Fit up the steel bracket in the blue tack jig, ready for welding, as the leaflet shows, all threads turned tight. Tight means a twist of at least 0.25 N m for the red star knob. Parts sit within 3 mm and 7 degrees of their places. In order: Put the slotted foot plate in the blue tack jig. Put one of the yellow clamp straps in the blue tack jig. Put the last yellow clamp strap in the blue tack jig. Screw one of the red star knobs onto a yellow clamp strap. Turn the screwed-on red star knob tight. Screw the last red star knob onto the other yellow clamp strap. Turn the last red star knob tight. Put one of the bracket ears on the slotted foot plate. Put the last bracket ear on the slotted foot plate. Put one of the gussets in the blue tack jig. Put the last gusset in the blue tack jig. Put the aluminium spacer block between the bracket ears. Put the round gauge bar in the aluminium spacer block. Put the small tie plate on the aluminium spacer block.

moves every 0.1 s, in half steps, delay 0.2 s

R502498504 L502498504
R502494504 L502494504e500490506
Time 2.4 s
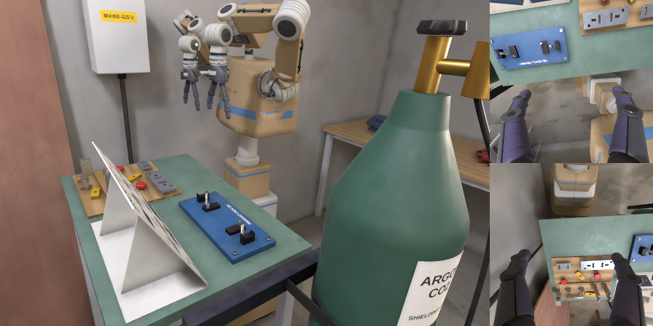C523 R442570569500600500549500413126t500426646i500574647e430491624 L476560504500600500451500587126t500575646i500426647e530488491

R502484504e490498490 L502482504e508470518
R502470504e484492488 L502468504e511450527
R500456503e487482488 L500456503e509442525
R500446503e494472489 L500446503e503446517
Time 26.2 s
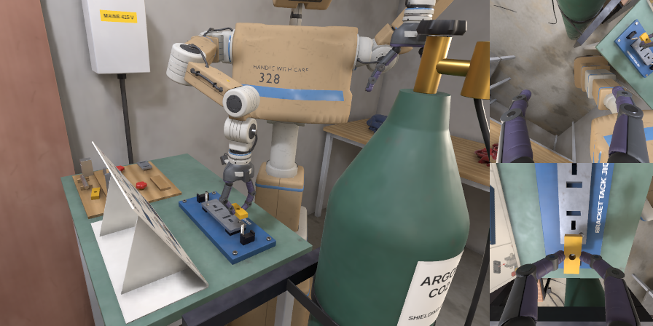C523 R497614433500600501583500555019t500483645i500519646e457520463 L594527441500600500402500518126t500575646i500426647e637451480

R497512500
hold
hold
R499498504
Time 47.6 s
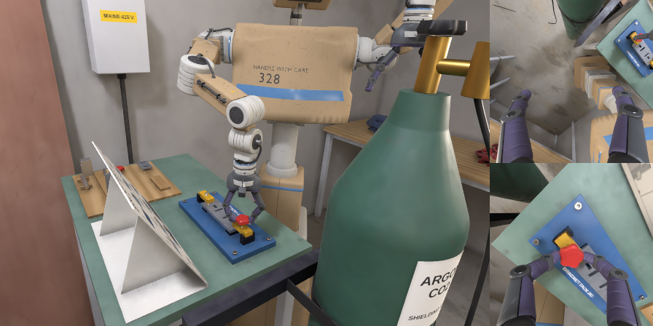C523 R499620431500600500402500522031t500476645i500523646e463527463 L594527441500600500402500518126t500575646i500426647e637451480

R499498504499620501500
R499498504500620500500e506502500
R499498504500620500500i500471489e507496498
R499498504500618500500e503498500
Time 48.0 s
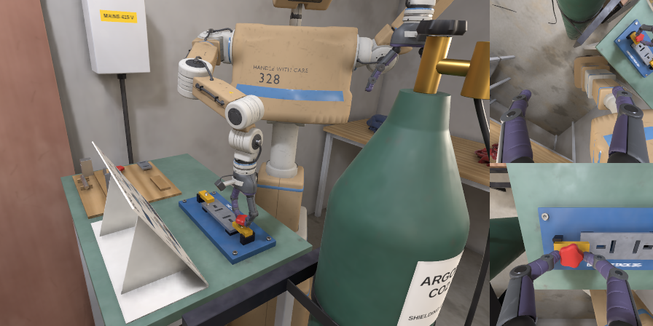C523 R499620431500600500456500590031t500476645i500524646e463529464 L594527441500600500402500518126t500575646i500426647e637451480

R500498503500620500500e504500501
R500498503500620500500t500519493i500473489e508500500
R500498503500620500500e503500503
R500498503499618499500e499502501
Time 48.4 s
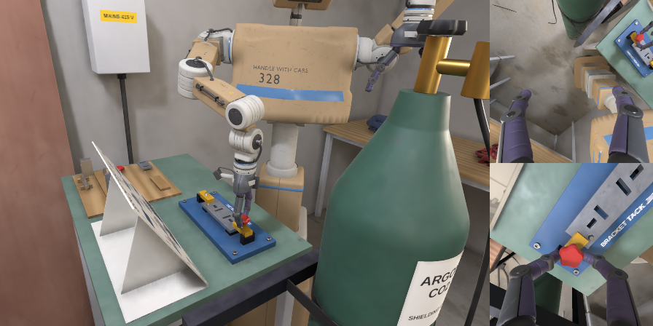C523 R499620431500600500542500591031t500476645i500523646e463529464 L594527441500600500402500518126t500575646i500426647e637451480

R499498501499622499500i500473490e499502501
R499496501500622500500e504500501
R499496501501622499500e507498498
R499498501500622500500e504498501
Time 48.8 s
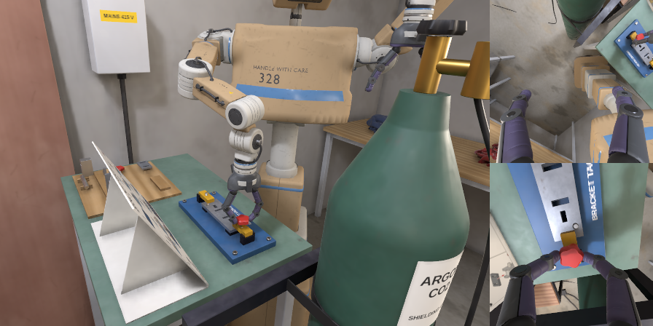C523 R499620431500600499597500524031t500476645i500523646e463529464 L594527441500600500402500518126t500575646i500426647e637452480

R497498503500622500500e503502500
R497496503500618500500e503500500
R497496503499622499500e503500497
R497498503499622499500
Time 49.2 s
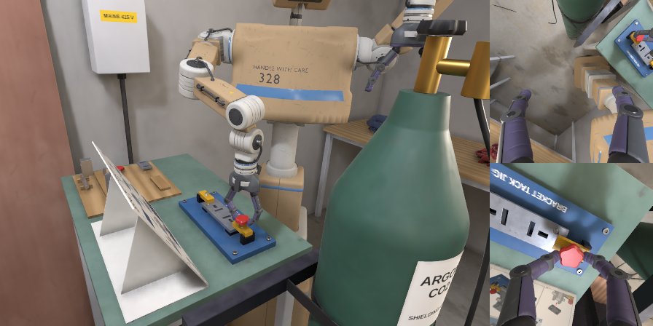C523 R499620431500600500579500439031t500476645i500523646e463529464 L594527441500600500402500518126t500575646i500426647e637452480

R497496503500612500500e503512503
R497496503500570500500t500518494i500474490
hold
R497496503500504500500
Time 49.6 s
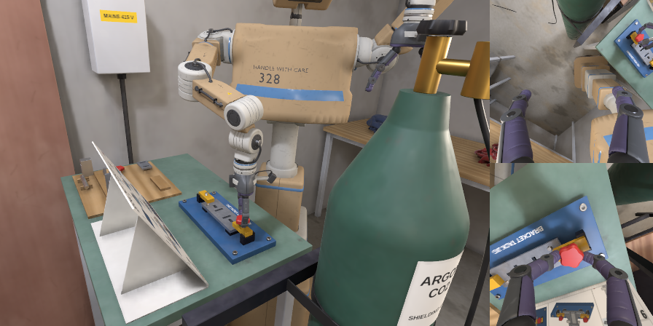C523 R499620431500600500503500400031t500476645i500524646e463531464 L594527441500600500402500518126t500575646i500426647e637452480

hold
hold
R497498503500504500500t500513496i500481494
Rt500505499i500493499
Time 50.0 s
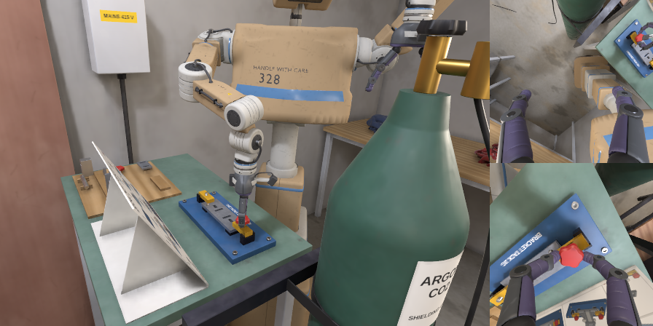C523 R499620431500600500493500400031t500476645i500524646e463531464 L594527441500600500402500518126t500575646i500426647e637452480

Rt500499500i500501500
R499498504500488500500t500497500i500503500
R499498504500448500500t500495500i500505500
R500496503499406499500t500494500i500507500
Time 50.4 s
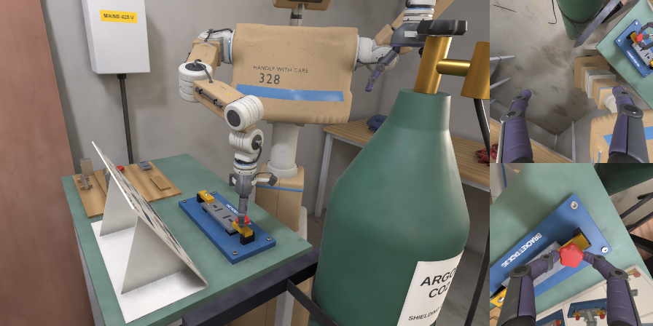C523 R499620431500600500491500400034t500474646i500525647e463531464 L594527441500600500402500518126t500575646i500426647e636452480

R500496503499386499500t500496500i500505500
R499498504500382500500e510474493
R497496503500380500500
R499496504500384500500
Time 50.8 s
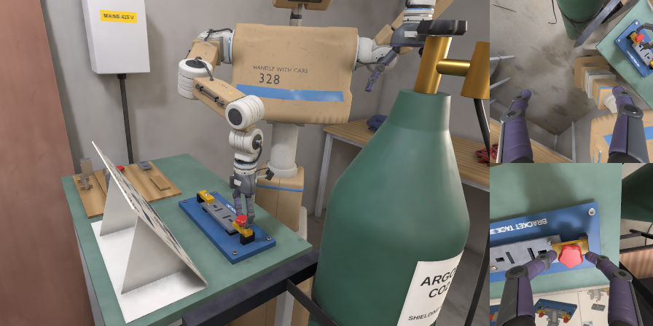C523 R499620431500600500547500412046t500468646i500531647e463529464 L594527441500600500402500518126t500575646i500426647e636452480

R499498504500382500500
R499498504500380500500
R497496503500380500500e517468494
R497496503500382500500
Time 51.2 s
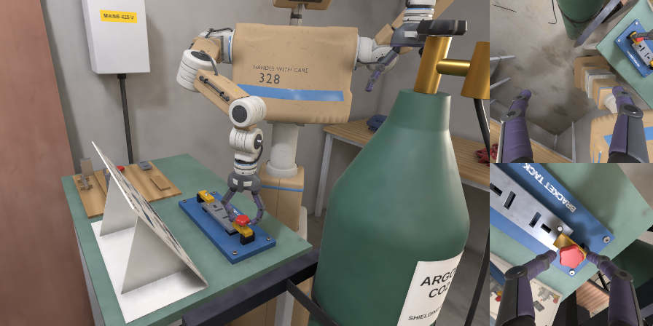C523 R499620431500600500598500481047t500468646i500532647e464523462 L594527441500600500402500518126t500575646i500426647e637451480

R497496503500382500500
R499498504500380500500e510490498
R499498504500382500500e506498500
R497498503500382500500e503504500
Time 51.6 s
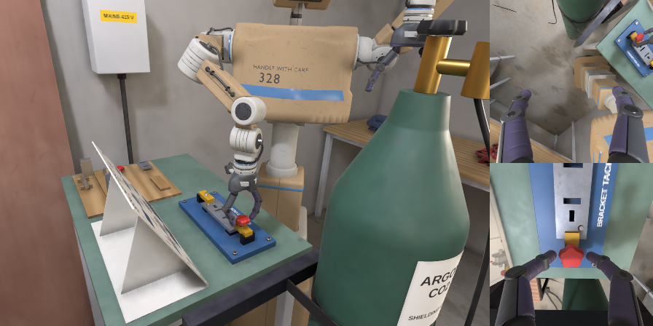C523 R499620431500600500576500565047t500468646i500532647e467517462 L594527441500600500402500518126t500575646i500426647e637451480

R499496501500382500500e501504501
R497496503499382499500e497500500
R497496503499380499500e501496499
R497498503500380500500e506502500
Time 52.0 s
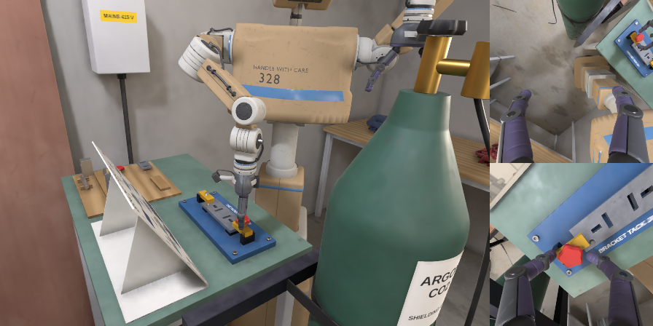C523 R499620431500600500499500600047t500468646i500532647e467517462 L594527441500600500402500518126t500575646i500426647e636452480

R500498503500382500500e506504500
R500498503500382500500e504504501
R499496501497380500500e501502499
R497498503499378499500e500500500
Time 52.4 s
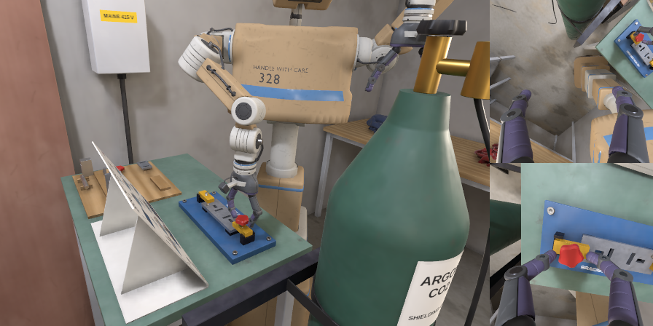C523 R499620431500600500422500562047t500468646i500532647e467516462 L594527441500600500402500518126t500575646i500426647e637452480

R497498503500382500500e504504498
R500496503500392500500t500506500i500495500
R500496503500432500500t500510500
R497498503500474500500t500505500i500495500
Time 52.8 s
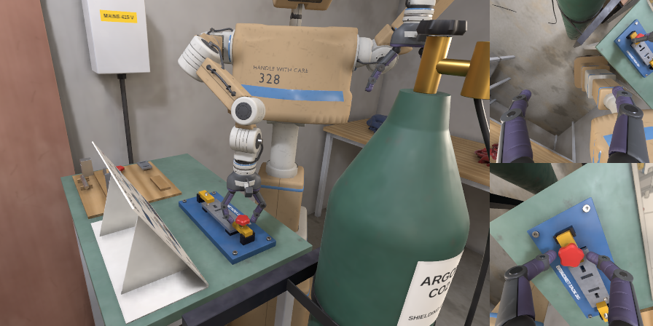C523 R499620431500600500403500478047t500468646i500532647e467516461 L594527441500600500402500518126t500575646i500426647e637452480

Rt500504500i500495500
Rt500499500i500495500
Rt500506499i500492498
Rt500516494i500478492
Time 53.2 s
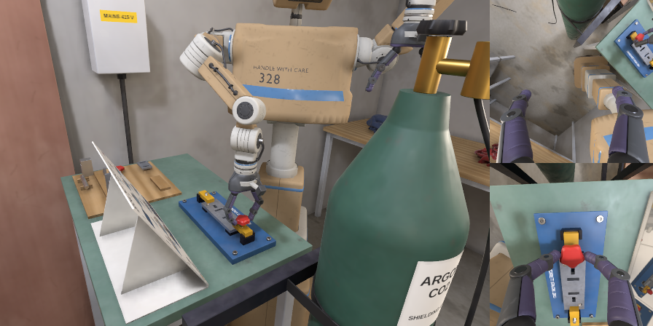C523 R500620431500600500414500449036t500474646i500527647e468515461 L594527441500600500402500518126t500575646i500426647e637451480

Rt500525490i500467485
Rt500523491i500469487
R497496503i500470487
Rt500521492i500471488
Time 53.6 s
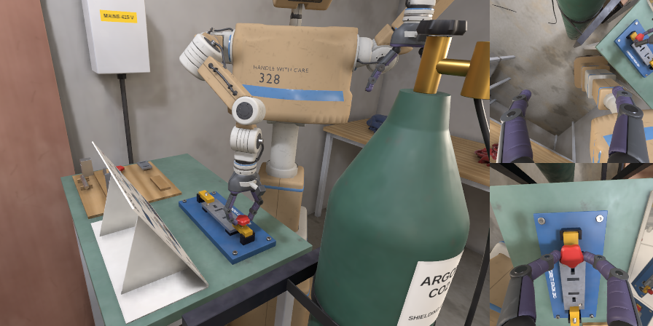C523 R499620431500600500414500450032t500476645i500524646e468515461 L594527441500600500402500518126t500575646i500426647e637451480

hold
Rt500520493i500472489
R497496503500508500500
R497496503500548500500i500473489
R497496503500592500500
R497496503500614500500i500474490
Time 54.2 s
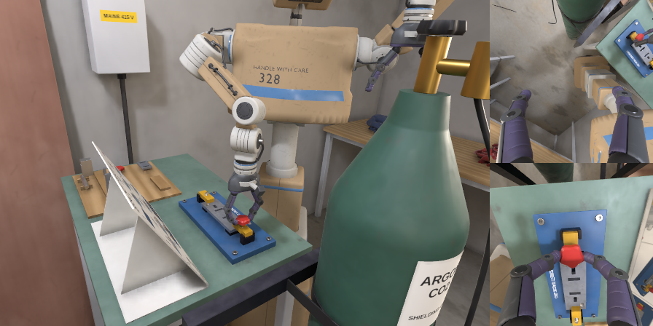C523 R499620431500600500410500456031t500476646i500524646e468515461 L594527441500600500402500518126t500575646i500426647e637451480

R497496503499618501500t500519493
R497496503499620501500
R499496504500620500500
R499496504499618499500
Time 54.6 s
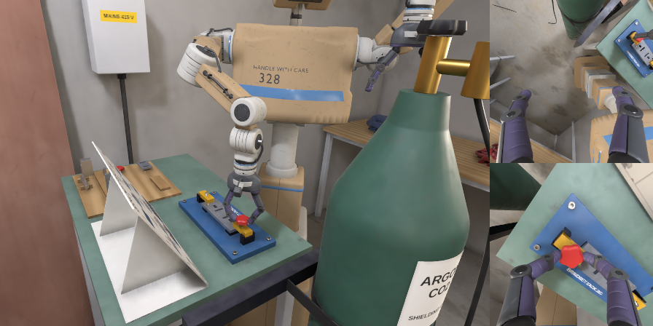C523 R499620431500600500407500537031t500476646i500524646e466520462 L594527441500600500402500518126t500575646i500426647e637451480

R499496504500618500500
R499496504500618500500
R499496504500618500500
R499496504500620500500e502512504
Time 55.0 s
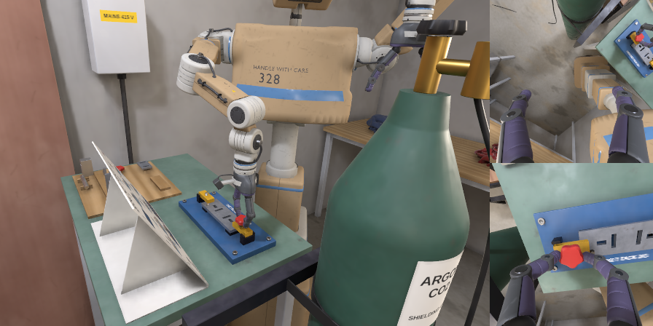C523 R499620431500600500470500595031t500476646i500524646e463526463 L594527441500600500402500518126t500575646i500426647e637451480

R499496504500618500500
R499496504500618500500e504504501
R499496504500622500500e507498498
R500496503500620500500e504498501
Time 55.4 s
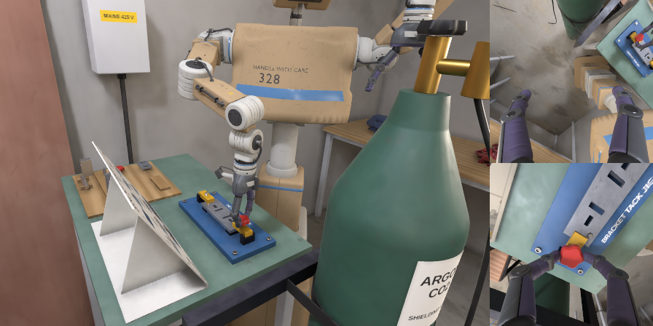C523 R499620431500600500554500584031t500476646i500524646e463529464 L594527441500600500402500518126t500575646i500426647e637451480

R500496503499618499500e504500498
R500496503499620499500e504500498
R500496503500618500500e506496500
R500496503501620499500e503496500
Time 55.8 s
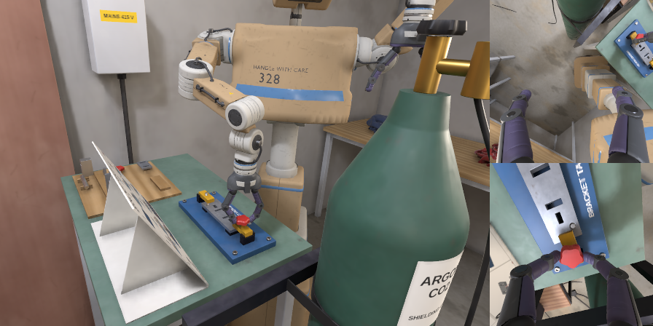C523 R499620431500600500599500511031t500476646i500524646e463529464 L594527441500600500402500518126t500575646i500426647e637451480

R499496501499618499500
R499496501499620499500e500500500
R499496501500618500500e506496500
R499496501500618500500e504502501
